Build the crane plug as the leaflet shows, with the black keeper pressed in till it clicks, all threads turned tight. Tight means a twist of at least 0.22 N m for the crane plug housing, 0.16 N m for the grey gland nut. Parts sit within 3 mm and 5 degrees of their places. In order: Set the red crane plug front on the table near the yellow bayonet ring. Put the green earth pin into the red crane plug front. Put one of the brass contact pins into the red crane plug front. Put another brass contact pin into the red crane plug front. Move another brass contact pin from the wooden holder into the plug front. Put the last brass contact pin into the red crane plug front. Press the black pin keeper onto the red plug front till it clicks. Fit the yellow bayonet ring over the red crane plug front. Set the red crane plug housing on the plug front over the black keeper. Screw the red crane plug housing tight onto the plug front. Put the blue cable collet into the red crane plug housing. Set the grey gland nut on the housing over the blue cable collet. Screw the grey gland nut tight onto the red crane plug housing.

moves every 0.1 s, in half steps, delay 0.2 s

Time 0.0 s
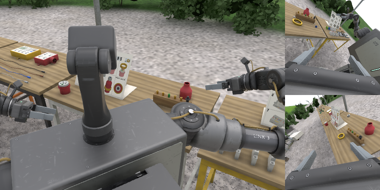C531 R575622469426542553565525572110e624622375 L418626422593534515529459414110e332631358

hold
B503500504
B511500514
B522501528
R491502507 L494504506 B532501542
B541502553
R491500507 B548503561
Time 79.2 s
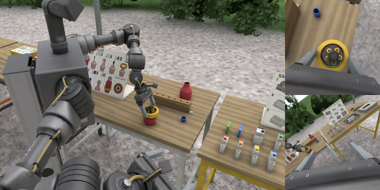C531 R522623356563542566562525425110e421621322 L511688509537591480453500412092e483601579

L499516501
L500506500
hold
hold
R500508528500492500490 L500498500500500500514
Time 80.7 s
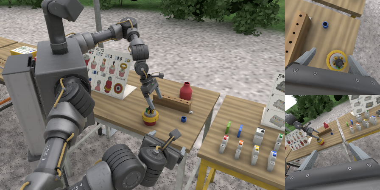C531 R522636399532541586587524456100e439625320 L522675515540590482458500409102e480592582

R502540605502476490500e592474505 L583482564500484497500
R499542605503476492500 L580484570500484497500
R500544603502478490500 L578486574500484497500
R499546602502480490500 L573490580500484497500
R499548602502480490500 L568492584500484494500
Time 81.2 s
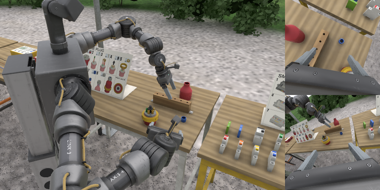C531 R522646427514538591596518478100e462618320 L544670532543589487471500404102e477590586

R496552602502480490500e635464561 L564492588500484494500e497506508
R493556602500480489500e627496575 L563494590500484497500
R486562606502480490500 L557494593500484497500
R486562603502482490500 L551496592500484497500
R488560596500484492500 L544500591500486497500
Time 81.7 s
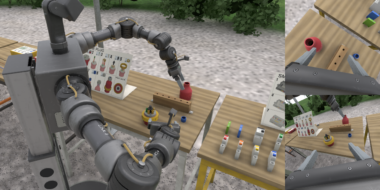C531 R521660454500537593600509497100e494607333 L562668554547588494486500401102e477592587

R484562595500484492500 L536506580500488497500
R479562590501486493500e574542598 L521516553500492497500
R479564587500486494500 L511526526
R479568579499488496500 L504524510501498499500
R484568566499492496500 L501516501
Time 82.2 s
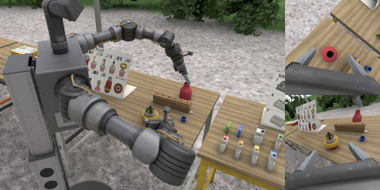C531 R517676479489537592599502511100e519616357 L571670574549587498496500400102e478596586

R490566547500496497500
R491562531
R494556523
R497548517
R498530510 L499500501
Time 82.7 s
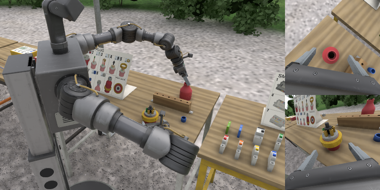C531 R513693493484537591598500517100e527630376 L572673574549587499496501400102e478598586

R499516504e503506511
R499506501
hold
R500500500
hold
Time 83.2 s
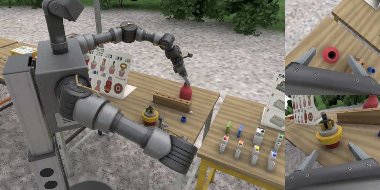C531 R513699495484537591599500517100e528635381 L572673574549587499496501400102e478598586

R500500503 L500504500
R496508518 L499520499
R491516537 L499540499
R488514545500498500500 L499558499
R491510545 L499566501
R493506541 L499562501
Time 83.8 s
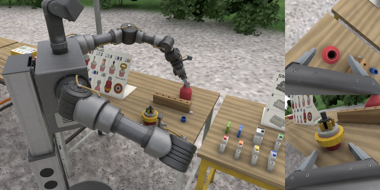C531 R512701500484537591599500517100e528637384 L571679574549587499496501400102e478601586

R493502535500500500464 L500554500
R496498521 L499544499
R499500507 L499536499
L500518500
R500500500
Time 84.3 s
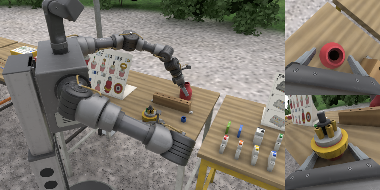C531 R510702508483537591598500518089e529640393 L571693574549587499496501400102e479611585

hold
L497500500500500500473
R500498500500500500493 L500500500
hold
L500500500
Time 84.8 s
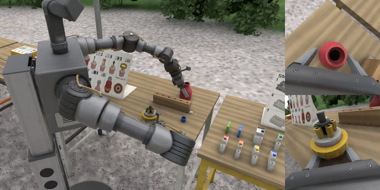C531 R510702508483537591598500518069e529640393 L571695574549587499496501400091e479612584

L500500500500500500497
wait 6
L494476494
L487454487500502500500e493456515
L473436470500506500500e484446530
L454434450500510500500e476450535
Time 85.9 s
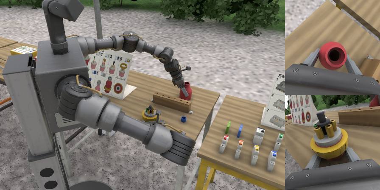C531 R510702508483538591598500518069e529640393 L571694574549587499496501400077e479611585

R497496500 L444434440500512500500e474450534
L438440434500514500500e473450529
L437446433500514500500
L436448429499514501500
L434452427499514501500
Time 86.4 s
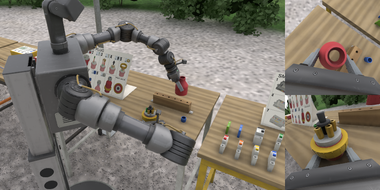C531 R510702508483538591598500518069e529640393 L560677561549587495488501401077e474598593

L433456426500514500500
L430460426500516500500
R499498499 L431464424499516501500
L429470421499516501500
L429474421500516500500e507466479
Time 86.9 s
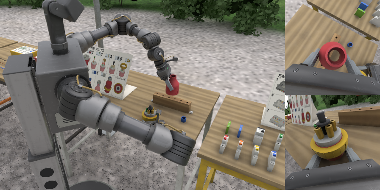C531 R510702508483538591598500518069e529640393 L542665543549587488475501403077e470589595

L427480420500516500500
L426484419500516503500
L426492421500516503500
L430496426500516500500
L444502440500512500500
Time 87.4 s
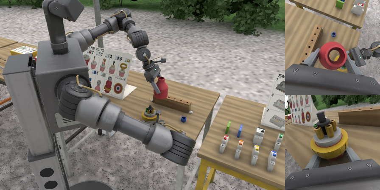C531 R510702508483538591598500518069e529640393 L523659522546587481461501408077e472581590

L461504457499508501500
L479508479
L493510493
hold
L499502501
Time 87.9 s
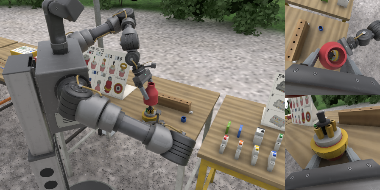C531 R510702508483538591598500518069e529640393 L511660508543587477453500412077e477579582

hold
L499500499
hold
hold
L499522501e504512501
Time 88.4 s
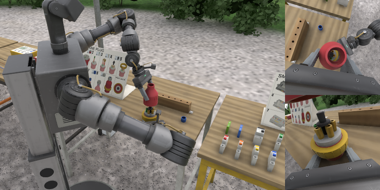C531 R510702508483538591598500518069e529640393 L511661508543587477453500412077e477580582

L499546501500500497500
L497564500
L499570501
L499556501
L497532500
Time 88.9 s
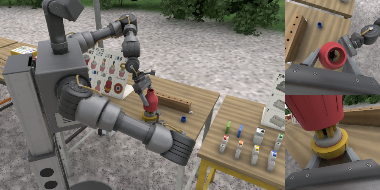C531 R510702508483538591598500518069e529640393 L511672509544587477453501412077e479587582

L497514500
hold
hold
L499502501501500501513
hold
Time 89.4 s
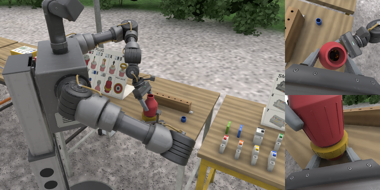C531 R510702508484538591598500518069e529640394 L511678509544587477453500412077e480595582

L499502501
hold
L500500500501500501500
L500502500506500511500
L500502500511500523500
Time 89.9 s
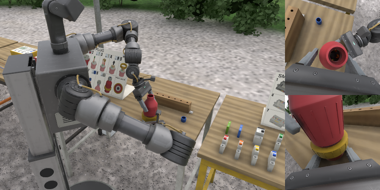C531 R510702508483538591598500518069e529640393 L511678509544587477453500412090e480595582

L499502499517500531500
L497504500519500534500
L497502500519500534500
L499502501519500534500
L499502501518500533500
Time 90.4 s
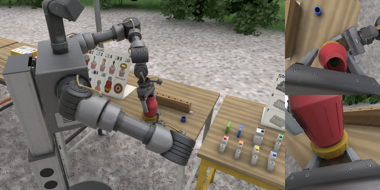C531 R510702508483538591598500518069e529640393 L511679509525596487453500412090e484590573

L499502501514500526500
L497500500507500516500
L497500500503500506500
L499500501
hold
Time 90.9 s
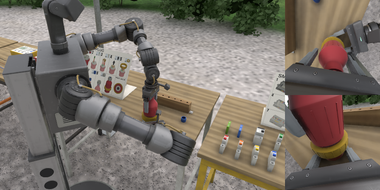C531 R510702508483538591598500518069e529640393 L510680509499600500453500412090e488587561

L500498500
hold
L499496499500500497485
hold
hold
L500500500
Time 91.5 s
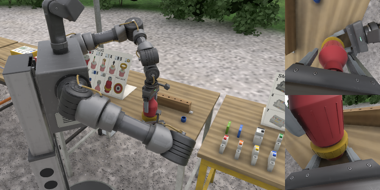C531 R510702508483538591598500518069e529640393 L510679509500600501453501412090e488587560

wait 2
L500500500500500500497
L500502500
L500504500500504500500
L500506500500532500500e499488496
L500506500500564500500
L501506501501590499500
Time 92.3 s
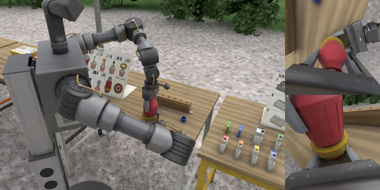C531 R510702508483538591598501518069e529640393 L510679509500600500452500413077e488587561

L501506501500606500500
L501506501500612500500
L501506501501614499500
R499498499501500499500 L501506501501614499500
L501506501501616499500
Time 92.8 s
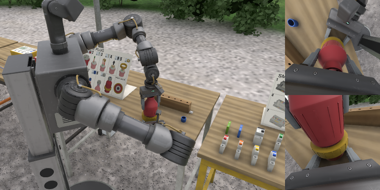C531 R510702508484538591598501517069e529640393 L510679509500600500403500474077e487582559

L503506503500614500500
L503506503503614500500e497476480
L503506503501614499500
L501506501501608499500
L503506503501570501500
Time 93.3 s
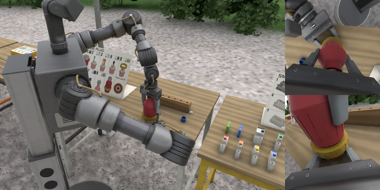C531 R510702508484538591599501517069e529640393 L510680509500600500429500570077e487576555

L503504503501528501500
hold
L501506501501500499500
hold
hold
